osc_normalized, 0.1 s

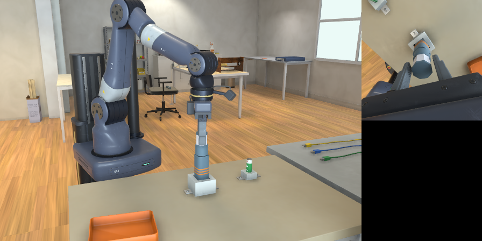R 475 131 174, 0 -1 -100, 84 -55 1, 47. Camera 1214 -432 480, -81 53 -26, 55 83 -1

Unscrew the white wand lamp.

[0.000, 0.000, 0.004, 0.002, 0.001, -0.009, 0.15]
